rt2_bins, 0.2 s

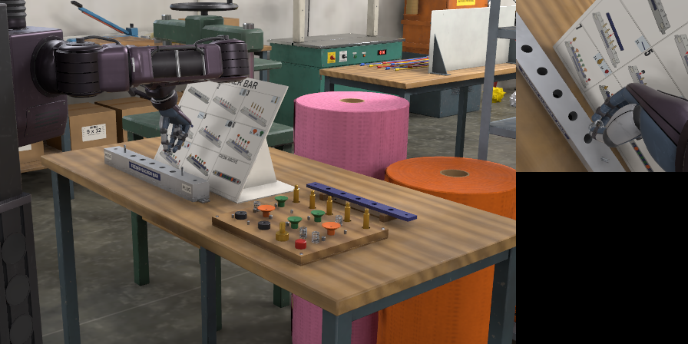R 460 -85 101, -23 2 -97, 97 -12 -23, 7, tips 13 28 104, 19 47 106, 5 49 105, -8 35 48, -18 34 44. Base. Camera -1039 -1154 550, 85 46 -27, 48 -88 0

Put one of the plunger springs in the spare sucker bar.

0 141 163 129 129 133 135 255 128 128 128 128 128 128 128 128 128 128 128 128 128 128 128 128 128 128
